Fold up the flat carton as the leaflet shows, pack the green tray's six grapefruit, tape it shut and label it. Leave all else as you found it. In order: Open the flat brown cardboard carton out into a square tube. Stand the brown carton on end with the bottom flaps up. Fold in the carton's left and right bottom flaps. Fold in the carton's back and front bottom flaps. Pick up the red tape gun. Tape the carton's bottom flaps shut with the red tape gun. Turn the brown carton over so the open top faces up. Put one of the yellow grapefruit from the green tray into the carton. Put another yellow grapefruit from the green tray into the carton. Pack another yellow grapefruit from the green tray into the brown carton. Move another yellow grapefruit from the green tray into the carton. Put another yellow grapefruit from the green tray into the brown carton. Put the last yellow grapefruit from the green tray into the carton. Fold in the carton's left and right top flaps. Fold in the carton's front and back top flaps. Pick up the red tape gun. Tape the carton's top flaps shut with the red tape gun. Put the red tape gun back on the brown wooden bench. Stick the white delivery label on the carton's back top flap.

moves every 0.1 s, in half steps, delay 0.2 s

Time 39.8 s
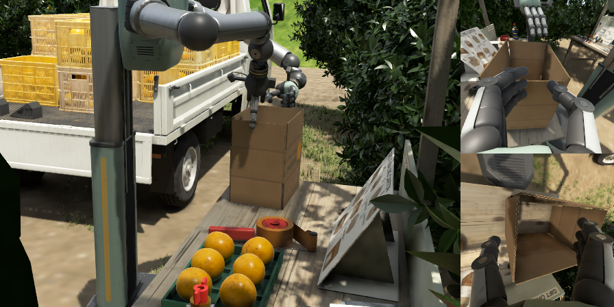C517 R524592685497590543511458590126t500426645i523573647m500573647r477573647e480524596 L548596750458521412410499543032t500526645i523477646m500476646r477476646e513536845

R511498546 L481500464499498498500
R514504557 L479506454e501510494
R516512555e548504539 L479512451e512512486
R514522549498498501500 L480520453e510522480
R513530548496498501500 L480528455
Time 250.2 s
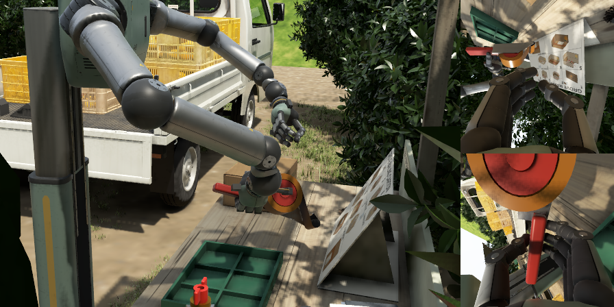C517 R515630590487549586501587451017t500482645i523520646m500516646r477512647e461554509 L554611667518547414594517529003t500511645i523491647m500490647r477491647e480535760

R501496502502500496500 L498498501
hold
hold
hold
R494534509497506492500
R489568518492512486500
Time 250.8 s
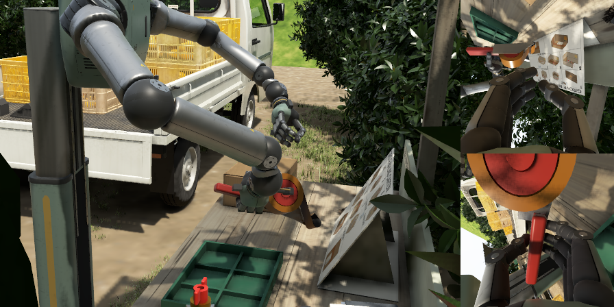C517 R516630590487548587502587452017t500482645i523520646m500516646r477512647e461554510 L554611667518547414594517529003t500511645i523491647m500490647r477491647e480535760

R484576519491512487500
R492558513492510489500 L497498500
R494542512487506489500
R493526515479502491500
R493516525466500490500
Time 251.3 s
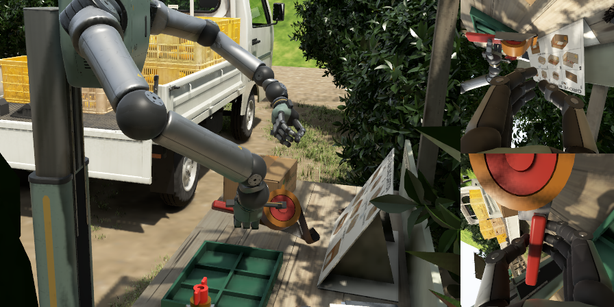C517 R514647594498556583504583445017t500481645i523520646m500516646r477512647e457561511 L554611667518547414594517529003t500511645i523491647m500490647r477491647e480535760

R491514531452500488500
R489516533448500486500
R490520530447500485500
R493524525446500487500
R495528521447500489500m500490497r500494498
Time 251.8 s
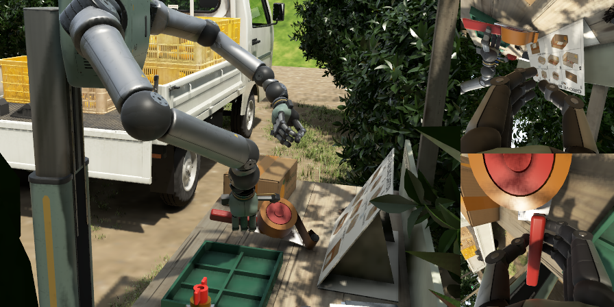C517 R513653601504583555510554417017t500481645i523519646m500516646r477513647e462561515 L554611667518547414594517529003t500511645i523491647m500490647r477491647e480535760

R496528518452502488500
R495528514459502488500
R496524508466500490500
R495518504472500493500
R498508501485500496500t500524489i500478489e526500538
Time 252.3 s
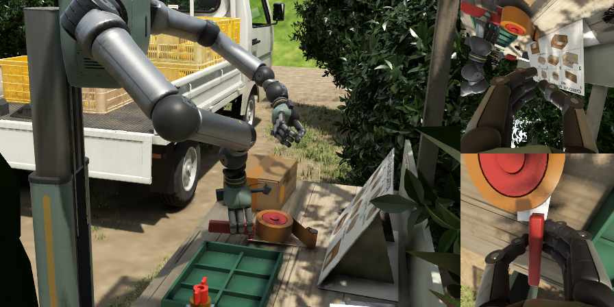C517 R512662606512598514513512402017t500481645i523517645m500515646r477513647e475566532 L555611667518547414594517529003t500511645i523491647m500490647r477491647e480535760

R499500498496500498500e515494517
R498498497e504500505
R496500498500500500500e501504504
hold
R497500500501500502500t500518493i500483493m500493498r500495498
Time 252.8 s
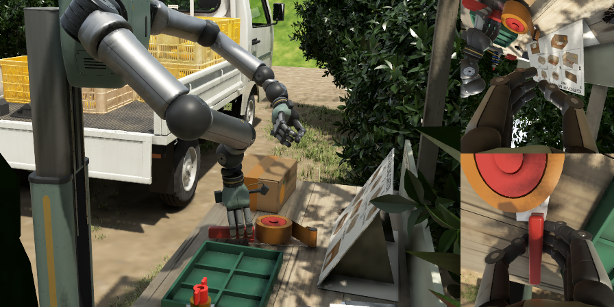C517 R512664606515599503513502401016t500481645i523517645m500515646r477513647e479566537 L555611667518547414594517529003t500511645i523491647m500490647r477491647e480536760

Rt500506498i500494498m500498499r500498499
Rt500499500i500499500m500501500r500501500
Ri500500499
Rt500499500r500501500
Ri500500499m500501500r500501500
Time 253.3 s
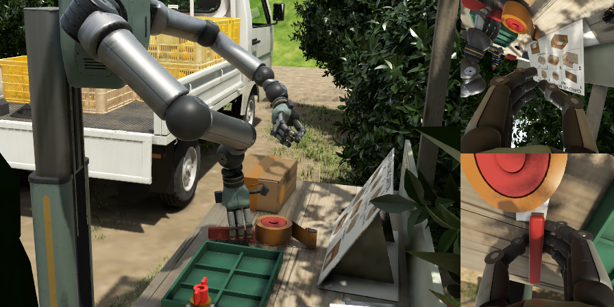C517 R512664606514599504513502401020t500479646i523519646m500517646r477515647e479566537 L555611667518547414594517529003t500511645i523491647m500490647r477491647e480536760

R499494498t500497500i500502500m500503500r500503500
R499468498t500494500i500507501m500507500r500508500
R499440498t500491499i500512501m500510500r500513500
R499430498t500491499m500510500r500512499
R498434497500504500500t500494499i500506500e520464493
R498458494511524505500t500497500i500501500e509468481
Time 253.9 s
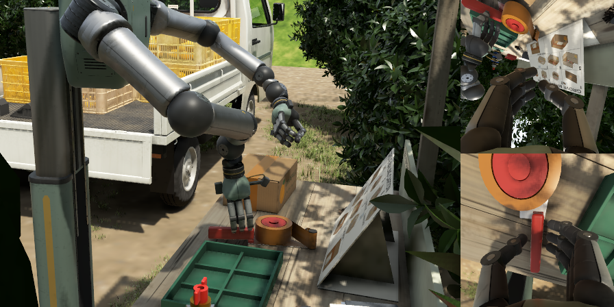C517 R512654606514599504513502401037t500471645i523529646m500526646r477526647e480562535 L555611667518547414594517529003t500511645i523491647m500490647r477491647e480536760

R499486491521544509500i500499500r500502500e484488465
R501498484527554510500
R503498480527556510500e451514454
R502498476527556510500e447516455
R503498473525554511500
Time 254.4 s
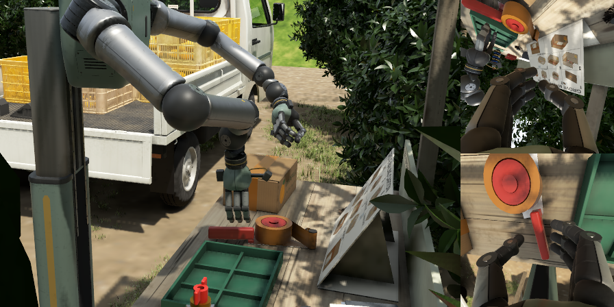C517 R513648603511598517474519405044t500468645i523530646m500530646r477530646e475560525 L555611667518547414594517529003t500511645i523491647m500490647r477491647e480535760

R505496469527554513500
R507496465527554513500
R507498458527556513500
R507496455525554514500
R509496451526554516500
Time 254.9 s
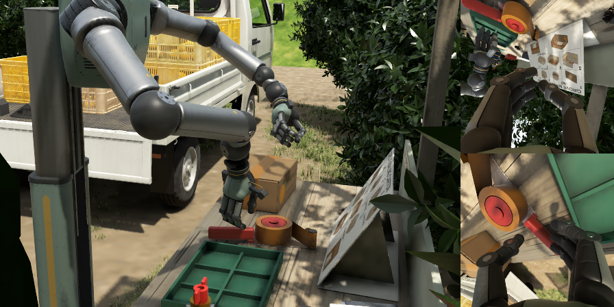C517 R515648595514593534428533439044t500468645i523530646m500530646r477530646e460560513 L555611667518547414594517529003t500511645i523491647m500490647r477491647e480535760

R511496450526554516500
R510496446526556516500
R510496443526554516500
R512496439527554517500
R514496438527554517500
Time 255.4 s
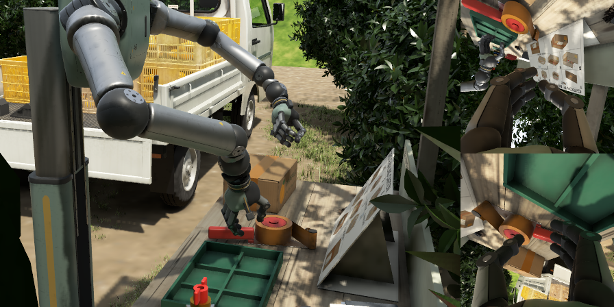C517 R518647581522585547405529492044t500468645i523530646m500530646r477530646e446557504 L555611667518547414594517529003t500511645i523491647m500490647r477491647e480535760

R513496436527554517500
R513496433529552516500
R515496429529552516500
R515496429529552516500
R515496429529552516500
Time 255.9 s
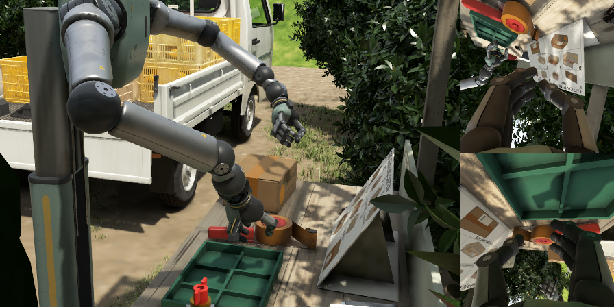C517 R522646562535576555411508546044t500468645i523530646m500530646r477530646e435553499 L555611667518547414594517529003t500511645i523491647m500490647r477491647e480535760

R516498427529552516500
R517498428531552515500
R517498425531554515500
R517498425529552513500
R517498425531550512500
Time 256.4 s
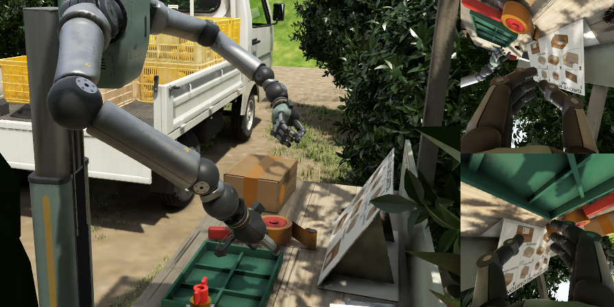C517 R527645542552567554445477581044t500468645i523530646m500530646r477530646e428552496 L555611667518547414594517529003t500511645i523491647m500490647r477491647e480535760

R519500424534552512500
R520502426534552510500
R520502426534552510500
R518502430535552507500
R519502431534552505500
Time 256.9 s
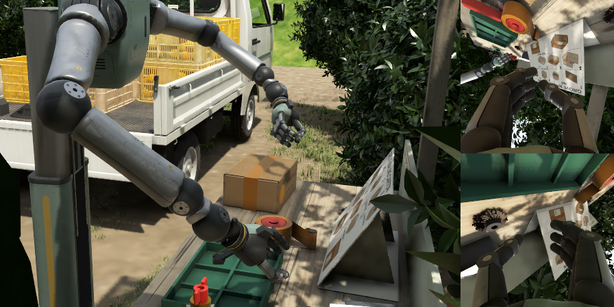C517 R533646521569558544491446584044t500468645i523530646m500530646r477530646e423555497 L555611667518547414594517529003t500511645i523491647m500490647r477491647e480536760

R522504432535552504500
R523504433536550501500
R521508440536550498500
R520512443538552497500
R519512449538550494500
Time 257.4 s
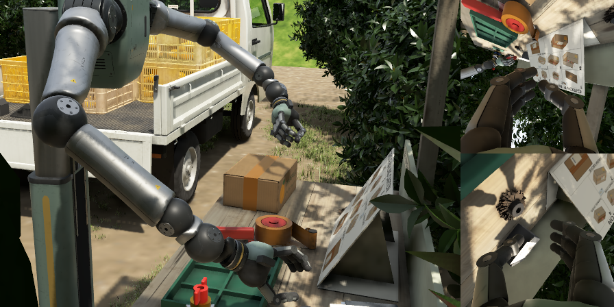C517 R539647501584548524528422556044t500468645i523530646m500530646r477530646e420564503 L555611667518547414594517529003t500511645i523491647m500490647r477491647e480535760

R520514456536548491500
R521516465536548488500
R521520475538548484500
R518522484534544482500
R508514494519528489500
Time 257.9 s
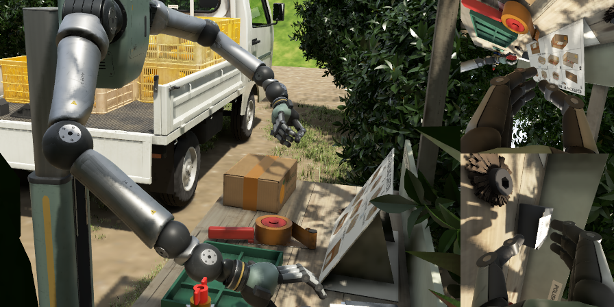C517 R545652489594535498535407507044t500468645i523530646m500530646r477530646e421580515 L554611667518547414594517529003t500511645i523491647m500490647r477491647e480535760

hold
hold
R498498501500500500500
hold
hold
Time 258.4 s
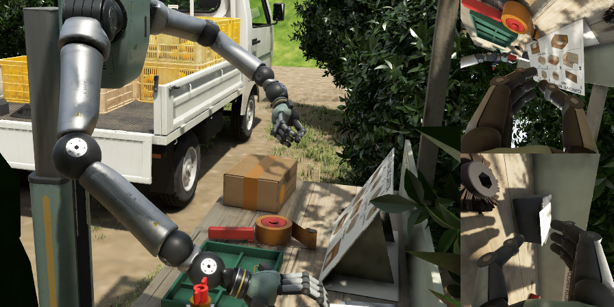C517 R547654488594531489531405495044t500468645i523530646m500530646r477530646e422585521 L554611667518547414594517529003t500511645i523491647m500490647r477491647e480535760

R516496498t500504500i500497500m500497500r500497500
R532496496t500505500i500495500m500496500r500495500
R540496498500498500500t500505500m500496500
R536496498t500505500i500496500m500496500r500495500
R522496499t500505500i500496500m500496500r500496500
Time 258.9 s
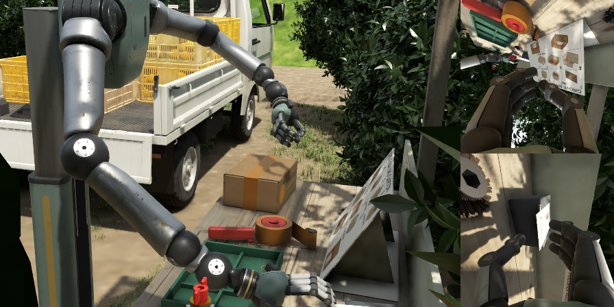C517 R553654487594531490531405495037t500472645i523526646m500527646r477526646e429585522 L555611667518547414594517529003t500511645i523491647m500490647r477491647e480536760

Rt500505500i500496500m500496500r500496500
Rt500505500i500496500m500496500r500496500
Rt500505500i500496500m500496500r500496500
Rt500505500i500496500m500496500r500496500
Rt500505500i500496500m500496500r500496500
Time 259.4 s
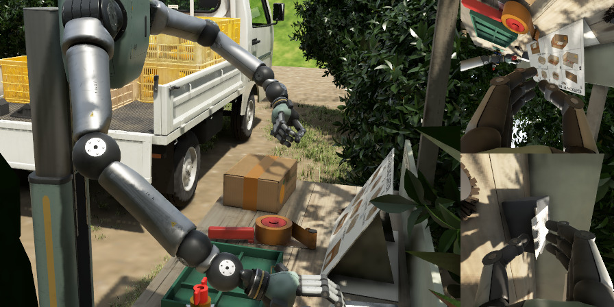C517 R556654487594531490531405495024t500479645i523521646m500521646r477520646e432585522 L554611667518547414594517529003t500511645i523491647m500490647r477491647e480535760

Rt500505500i500496500m500496500r500496500
Rt500505500i500496500m500496500r500496500
Rt500505500i500496500m500496500r500496500
Rt500505500i500496500m500496500r500496500
Rt500505500i500496500m500496500r500496500
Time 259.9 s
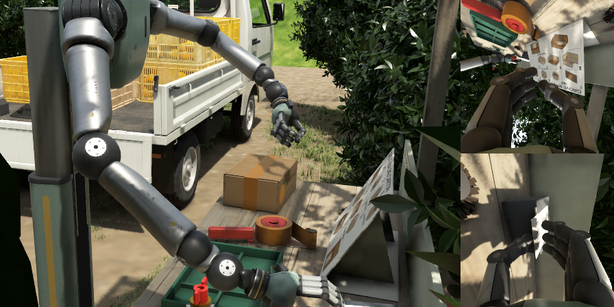C517 R556654487594531490531405495012t500486645i523515646m500515646r477514646e432585522 L555611667518547414594517529003t500511645i523491647m500490647r477491647e480535760

R497494500t500505500i500496500m500496500r500496500
R500480500t500505500i500496500m500496500r500495500
R503462500t500505500i500496500m500496500r500495500
R507444500i500496500m500496500r500495500e483480473
R507430500i500495500m500496500r500496500e480472465
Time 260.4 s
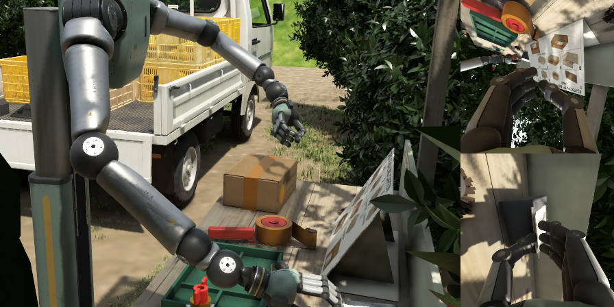C517 R556650487594531490531405495000t500492645i523509646m500509646r477508647e429584520 L555611667518547414594517529003t500511645i523491647m500490647r477491647e480535760

R507414500t500503499i500499500m500499500r500499500
R506408501t500507497i500499499m500497499r500498499
R504440502t500511494i500497498m500495497r500496498
R501476502499498498500t500512493i500496497m500493496r500496497
Rt500511495i500495498m500491496r500495498
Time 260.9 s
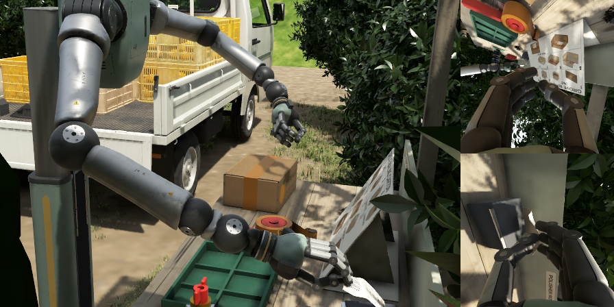C517 R559630486594531490531405496000t500495644i523506646m500509647r477504646e423576512 L554611667518547414594517529003t500511645i523491647m500490647r477491647e480535760

Rt500509496i500497499m500490496r500497499
Rm500489496
hold
R496498501
R496498501
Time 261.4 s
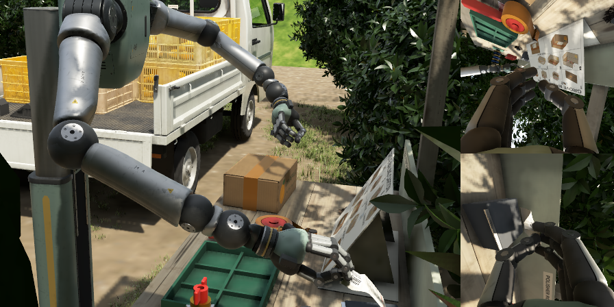C517 R559630486595531490531405496000t500497644i523501644m500510647r477500644e423576512 L555611667518547414594517529003t500511645i523491647m500490647r477491647e480535760

hold
hold
R490468540t500504498m500494498 L496482505506494505500
R482442580t500499500m500499500 L494466509512490513500
R476442602i500501500m500501500r500501500 L490460517513488515500
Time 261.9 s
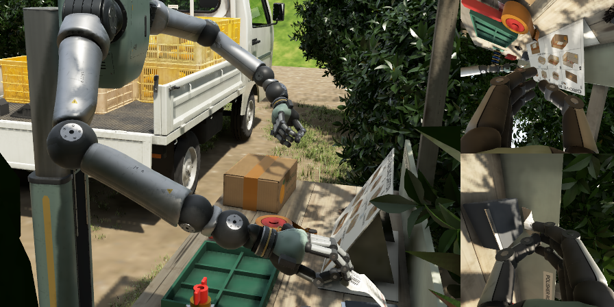C517 R558628489595531490531405496000t500497644i523501644m500510647r477500644e420575511 L555610667519549415593518531003t500511645i523491647m500490647r477491647e480534761

R476458609500496500500t500499500 L486466525515488514500
R475470615500484500500t500499500i500502500m500501500r500502500e478492494 L488472531515488514500
R477474611500474500500i500502500m500502500r500502500 L489480535513488515500
R477478611501472502500t500495500i500505501m500505500r500505501 L487486539513490515500
R477480611501472502500t500495500m500503500 L483490542512490513500
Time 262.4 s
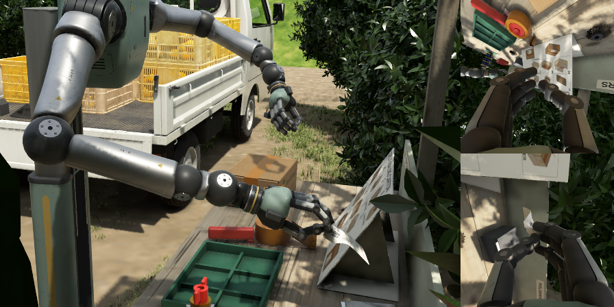C517 R552616520595531500531405500000t500495644i523503644m500512647r477501644e411573509 L552602675521563425586525545003t500511645i523491647m500490647r477491647e475526765

R477480614498470501500t500495500i500503500m500501500r500503500 L482492543512490513500
R475480615498472501500i500501500m500499500 L481496546511490512500
R477482614500474500500i500499500m500498500 L483500545511492512500
R478486613500474500500t500499499i500499500m500497500 L485502543511492512500
R477486614500474500500m500498500e519510506 L485504543510492510500
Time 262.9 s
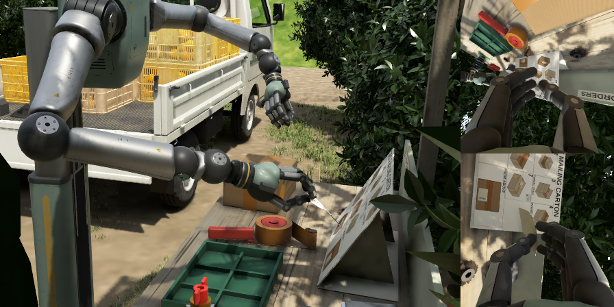C517 R547612551591533524532405508006t500490644i523507644m500514647r477505644e410572509 L548601687519573435578529556003t500511645i523491647m500490647r477491647e470523769

R477486614501474502500 L485506543510492510500e492488506
R475488612501476502500 L483506542510492510500e494488505
R475488615500476500500t500501500 L483506542510492510500e494494505
R475490615500476500500 L482510543510492510500e494496505
R477490614500476500500 L485510543510492510500
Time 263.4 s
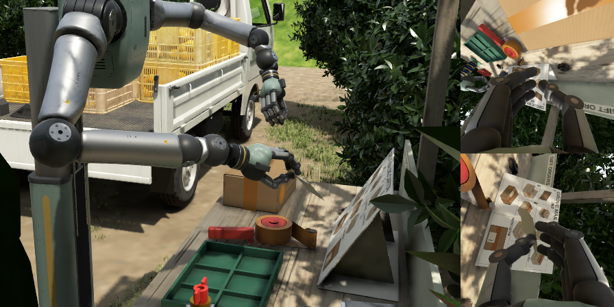C517 R541609584583533544529406516005t500489643i523506644m500512647r477505644e415577512 L544603699516581443570531564003t500511645i523491647m500490647r477491647e467520771

R477490614500474500500t500501501 L485512543510492510500
R478492613498476501500t500501501 L485512541510492510500
R477494611498476501500t500502501 L486514538509492509500
R477494614501474502500 L484516539510492507500
R477494614501474502500t500501500 L482516540510492510500
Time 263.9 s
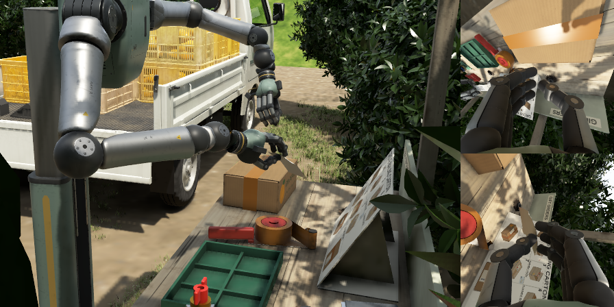C517 R536607616571534562526406523003t500491644i523506644m500512647r477505644e425586522 L541607711513587452562531572003t500511645i523491647m500490647r477491647e465520772

R477496611500476500500 L486516538510492510500
R477498611498474501500 L487518537510492510500
R475498612498474501500 L486520535511492512500
R477500611500472500500t500500499 L485522533511492512500
R478502613500470500500 L486524535513492511500
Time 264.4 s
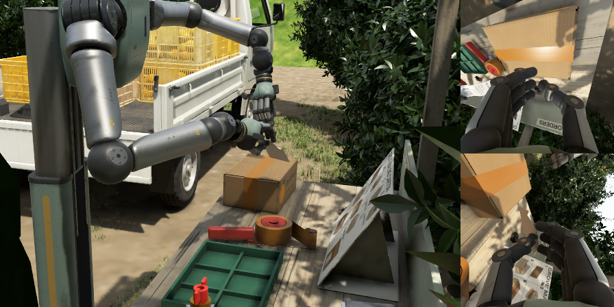C517 R530606649554535577520406529003t500492644i523506644m500512647r477505644e439593538 L537613723508592461553529580003t500511645i523491647m500490647r477491647e464520772

R477504614498470501500 L486526532513490511500
R477506614498472501500 L488528531512488513500
R477510611500480500500 L487532527513490515500
R475516612500490500500e531504584 L491534521515488514500e534502482
R475532605 L493536515515488514500
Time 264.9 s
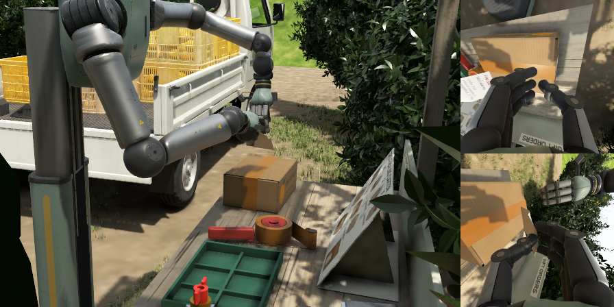C517 R524608681533535588513406533002t500492643i523506644m500512647r477505644e454595558 L534621732499596472542525587003t500511645i523491647m500490647r477491647e468521770

R479542590 L496532508514488512500
R487530549500500500500t500499500 L496520501509494509500
R494510512
hold
Rt500500501
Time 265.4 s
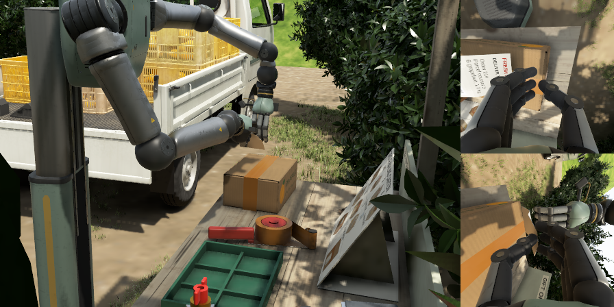C517 R520616700531536588512407534003t500491643i523506644m500512647r477505644e456596573 L533628735492598481533520592003t500511645i523491647m500490647r477491647e475522766

hold
L497498500
R500498497
hold
hold
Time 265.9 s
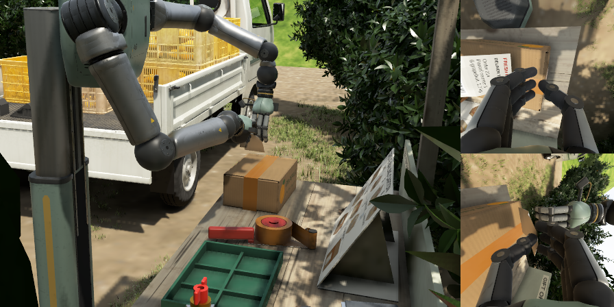C517 R521616700531536588512407534003t500491644i523506644m500512647r477505644e456596572 L533628735492598481533520592003t500511645i523491647m500490647r477491647e475522766

hold
R496534491t500500499
R494570485498500501500
R493574480494500502500
R491560481488500504500
R493546483486500505500t500501500
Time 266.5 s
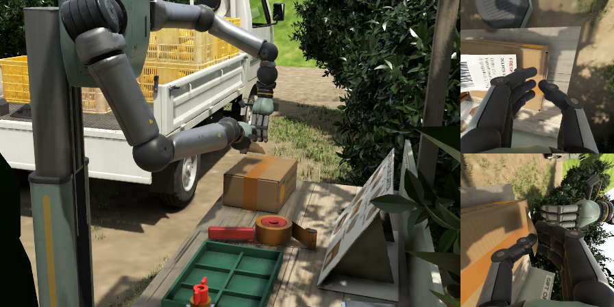C517 R520625698531537588513407535003t500491644i523506644m500512647r477505644e453597572 L533628735492598481533520592003t500511645i523491647m500490647r477491647e475522766

R494534485486500505500
R495518489
R496504495
hold
hold
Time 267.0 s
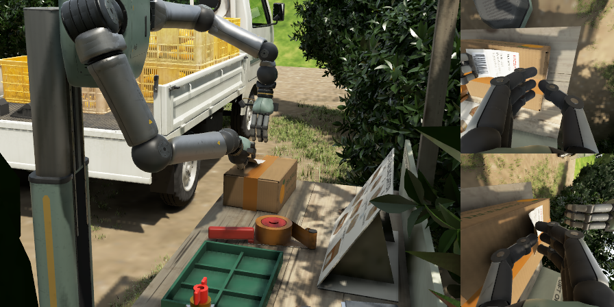C517 R519635695529546584516411543002t500492644i523506644m500512647r477505644e454597571 L533628735492598481533520592003t500511645i523491647m500490647r477491647e475522766

L483516456514498495500
L469536416527498490500
L467540410532500489500
L472536421527500490500
L482530451515500494500e534510472
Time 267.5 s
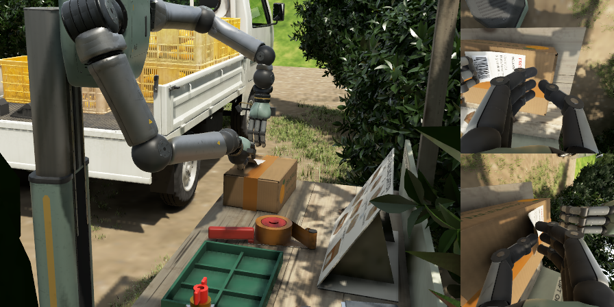C517 R519635695529546584516411543002t500492644i523506644m500512647r477505644e454597571 L529633724497600494533506594003t500511645i523491647m500490647r477490647e479525763

L491524481
L496520498
L496516498
L496510498
hold
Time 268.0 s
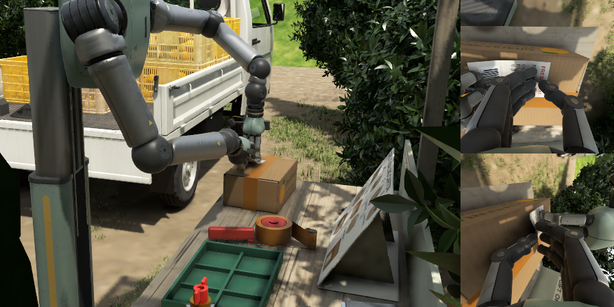C517 R519635695529546584516411543002t500492644i523506644m500512647r477505644e454597571 L526640716501600504533496594003t500511645i523491646m500491646r477491646e484528758

L497508500
Li500498501
hold
Lr500498501
Rt500499500r500501501 Li500497501m500498501
